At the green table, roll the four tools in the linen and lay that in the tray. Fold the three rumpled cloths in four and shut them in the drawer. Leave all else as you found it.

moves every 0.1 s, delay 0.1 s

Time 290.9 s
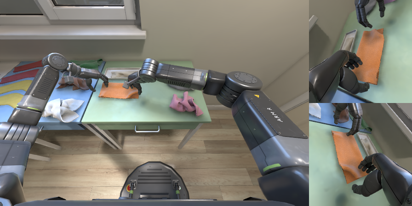C555 R480618351495600505435493575046t515517624i521578625m504578625r488579622l472581609e576569305 L425621358500600500416500446058t515490625i521416626m504417626r488416622l472413610e394590275 E500548

R528489486503506502500t500499500i500499500m499500500r500499500l500499500 L514495504501512500500t500503500m500497500l500498500
R528490485503506503500m500499500 L514495504501512500500i500497500r500497500l500497500
R528490485503506503500t500501500r500499500l500499500e529499491 L514496503500512500500t500503500m500497500l500498500
R528491485503506502500t500501500e528498490 L515495503500512501500i500498500r500498500
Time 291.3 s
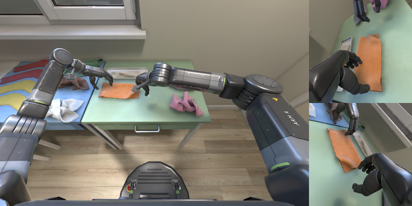C555 R491614345492599510442487580045t515517624i521577625m504577625r488578622l472580609e588570301 L431620360500600500408500461064t515493625i521413626m504413626r488413622l472410609e399589280 E500548

R528490486503506502500t500501500r500498500l500499500e527498489 L514495503500512500500t500503500i500497500m500497500r500497500l500498499
R528490485503505502500i500499500m500499500r500499500 L514495504500512500500
R528490485503505502500m500500501r500499500l500498500 L514495504500512500500t500503500i500497500m500498500r500497500l500497499
R528490485504506502500t500505500i500498500m500499500 L515495504500512500500
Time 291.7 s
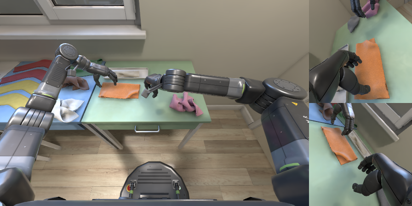C555 R502611340490598516449481584043t515518624i521576625m504576625r488576622l472579609e599569296 L436619362500600500403500478070t515496625i521410626m504410626r488410622l473411609e404586286 E500548

R527490486504506502500t500501500m500498500r500499500 L514495503500512500500m501498500
R524491487503505502500t500504499i500497499m500498499 L513496503500511500500l500498499
R521492489502504501500t500499500i500499500m500499500 L511496502500509500500t500501500i500499500r500499500
R516494491502503501500 L508497501500507501500
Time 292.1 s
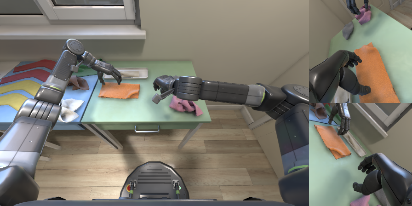C555 R512607335488597521456476586038t515521624i521573625m504575625r488576622l472577609e608570290 L441617364500600500400500493074t514498625i521409626m504408626r488408622l473408608e410583292 E500548

R511496494502503501500i500501500 L505497501500505501500
R506497497i500501500 L503498500
R502498498t500499500
hold
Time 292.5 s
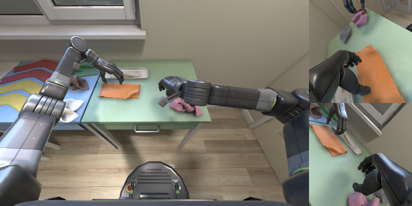C555 R516606333488596524459473587040t515520624i521574625m504575625r488575622l472577609e610570288 L443617364500600500400500499075t514498625i521408626m504408626r488407622l473409609e412582293 E500548

hold
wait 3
R499500500
hold
hold
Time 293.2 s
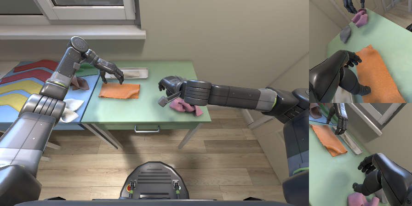C555 R516606333488596524459474587041t515519624i521575625m504575625r488575622l472577609e610570289 L443617364500600500400500499075t514498625i521408626m504408626r488407622l473409609e412582293 E500548

hold
L503502499501501500500t501499500i500501500m500501500r500501499l499498499
L505506500t501497500r500503499l499500500
L508511500500502500500t500499500m500502500r500501500
L509514501500502501500t500499500m500501500r500503500l499500500
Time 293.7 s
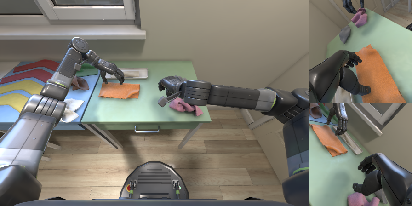C555 R516606333488596524459473587041t515519624i521575625m504575625r488575622l472577609e610570289 L444618365500600500400500500072t515496625i521409626m504409626r488409621l473411609e413583293 E500548

L510516501500502501500t500493500i500504500m500502499
L508516500t500497500m500503500
L505515499501501500500t500496500i500502500
L502513499501501500500t500501500i500501500
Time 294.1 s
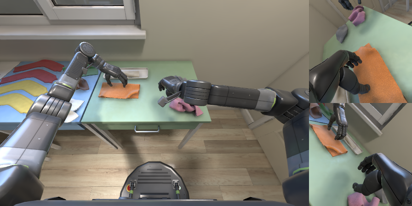C555 R516606333488596524459474587041t515519624i521575625m504575625r488575622l472577609e610570289 L447625365499600500400499503065t515492625i521412626m504412625r488412621l473413610e415585294 E500548

L501510499
L501507499t500502500
L501503499
hold
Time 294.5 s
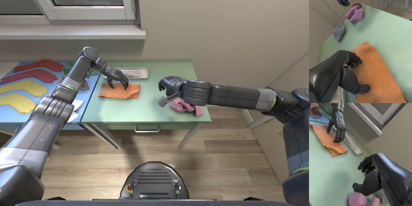C555 R516606333488596524459473587041t515519624i521575625m504575625r488575622l472577609e610570289 L448629365499600501400499503065t515493625i521413626m504413626r488412621l473413610e416586294 E500548

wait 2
L500500499
L500502499
L500503499
L500502499
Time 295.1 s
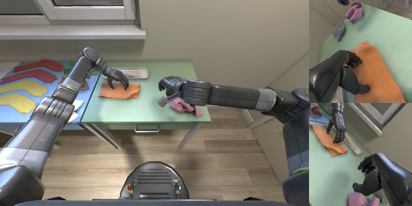C555 R516606333488596524459473587041t515519624i521575625m504575625r488575622l472577609e610570289 L448630365499600501400499503066t515494625i521413626m504413626r488412621l473413610e417586294 E500548

L500502499
L500502499t500499500i500502500m499502500r500503500l500499499
L500502499t500497500i500501500m500501500r500506500l500503499
L500502499t500488500i500505500m500503500
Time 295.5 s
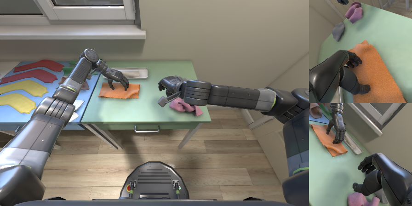C555 R516606334488596524459473587041t515519624i521575625m504575625r488575622l472577609e610570289 L448631365499600501400499503065t515494625i521413626m504413625r488414621l473414610e417587294 E500548

Lt501480498i499510499m500506499r500504500l499502499
L499502499t501480497i499511499m500507499r500503500l499502500
L499502499t501488498i500510499m500508499r500507500l500506500
L499502499t500497500m500507500r500509500l500509500
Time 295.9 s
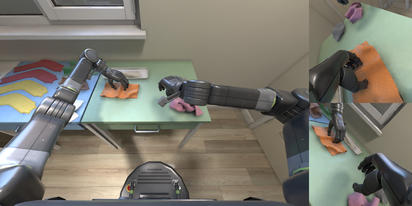C555 R516606334488596524459473587041t515519624i521575625m504575625r488575622l472577609e610570289 L448631366499600501400499503038t516474623i520422625m504419624r488419621l472417609e417587294 E500548

L499502499t500502501m500506501r500508500l500508500
Lt499503501r500506500l500506500
Li500502501m500503501r500504500l500504500
L499503499t499503501m500502500r500503500
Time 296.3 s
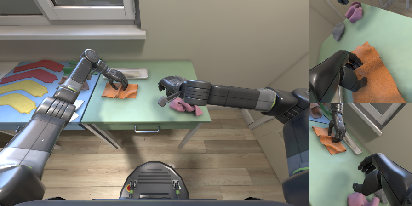C555 R515606334488596524459473587041t515519624i521575625m504575625r488575622l472577609e610570289 L448631366500600501400499503033t516474623i521426624m504426625r488429621l472427609e417587294 E500548

Lt500505501i500499501m500499500r500498500l500498500
Lt500510501i500494500m500494500r500491500l500493500
Lt500512500i500491500m500491500r500487500l500488500
Lt500511500i500491500m500492501
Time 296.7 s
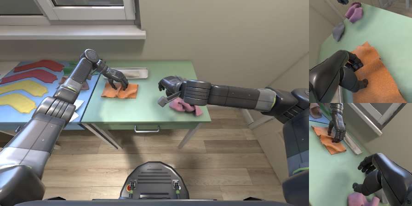C555 R516606334488596524459473587041t515519624i521575625m504575625r488575622l472577609e610570289 L448631366499600501400499503044t515482624i521423625m504422625r488422621l472421609e417586294 E500548

L499502498t500509500i500492500m500493501l500494500
Lt500507500i500493500
Lm499495500
Lt500499500i500501500m500500501r500502500l500502500
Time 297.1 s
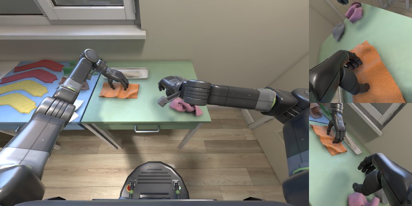C555 R516606334488596524459473587041t515519624i521575625m504575625r488575622l472577609e610570289 L448631366499600501400499503059t515491624i521416625m504417625r488417621l472415609e417587294 E500548

Lt500491500i500504500m500502500r500505500l500506500
Lt501483499i500509500m500504500r500505500
Lt501477497i500512499m500506499
L499503499t501481497i500512499m500506500r500503500l500503500
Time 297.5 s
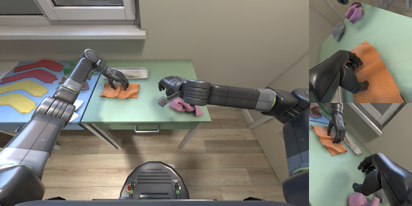C555 R515606334488596524459473587041t515519624i521575625m504575625r488575622l472577609e610570289 L448631366500600501400499503039t515476623i521423625m504421624r488422621l472421609e417587294 E500548

Li500509499m500506500r500506500l500505500
Lt500497500m500505500r500506500l500506500
Lt500503501i500502500m500502500r500503500l500502500
Lt499511502i500497501m500499501r500498500l500498500
